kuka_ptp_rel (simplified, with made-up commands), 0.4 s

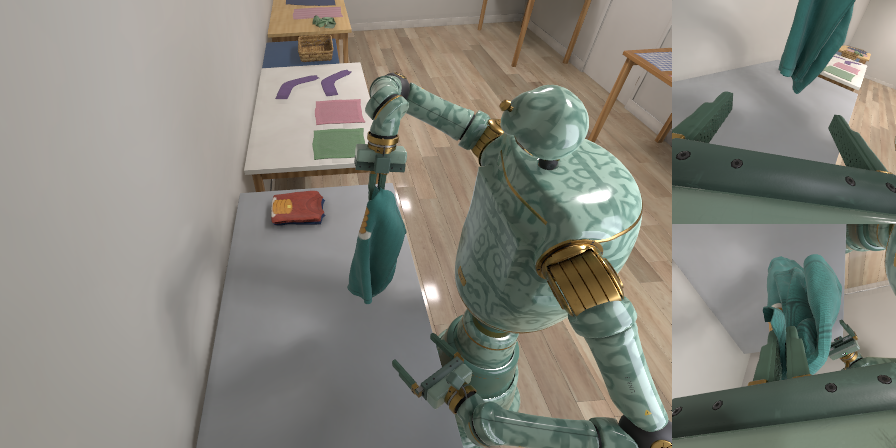R joints 113 29 -77 106 -107 111 -43, 393 -48 523, 12 24 -96, -99 4 -11, 7. L joints -31 39 10 123 135 -54 -72, 317 215 253, 50 -86 -12, -86 -51 1, 110. Torso joints 446. Base. Camera 502 662 1135, -1 -71 -70, -100 5 -4

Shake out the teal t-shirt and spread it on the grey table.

R: PTP_REL {A1 1.86, A2 -1.43, A3 -3.21, A4 -1.01, A5 -0.39, A6 2.89, A7 -3.30}
L: PTP_REL {A1 0.01, A2 -0.77, A3 0.41, A4 -0.55, A5 2.18, A6 -1.49, A7 -0.88}
